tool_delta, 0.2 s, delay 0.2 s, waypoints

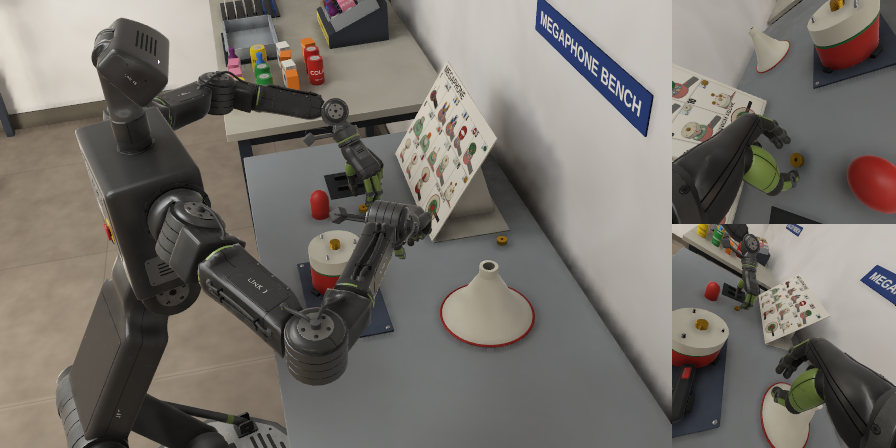R 54 961 1217, 6 98 20, 33 -21 92, 19, tips 15 30 124, 24 64 125, 6 64 125, -10 40 66, -21 39 59. L -26 1116 1629, -1 100 -1, -65 0 76, 42, tips 15 -18 124, 24 -75 126, 6 -75 125, -10 -40 66, -21 -39 59. Base. Camera 1163, -5 59 80, 100 8 0

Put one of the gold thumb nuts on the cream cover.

R499500500500500500501t500500500m500500500r500500500l501500499 L501499501500499501499t500500500i500500500m500500500r500500500l499500499 B499500500
